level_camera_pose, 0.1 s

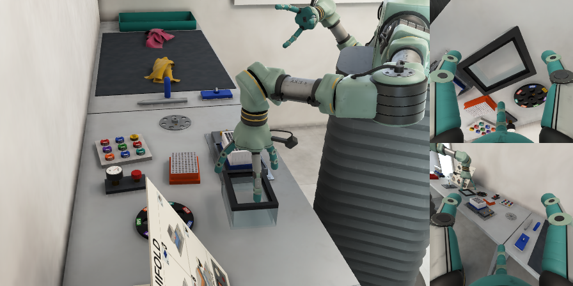R 287 393 1551, -67 7 -74, -69 30 65, 142, tips 0 -82 147, 71 41 147, -71 41 147. L 97 576 843, 0 100 0, 13 0 -99, 142, tips 0 82 146, 71 -41 146, -71 -41 147. Base. Camera 683, 1 50 87, 100 -2 0
R572598638433507426431530565142t500500500i500500500m500500500 L524644461500600500513500401142t500500500i500500500m500500500 B500500500

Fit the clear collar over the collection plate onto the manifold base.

R572598638433507426430530565142 L524650461500600500513500401142m499501500
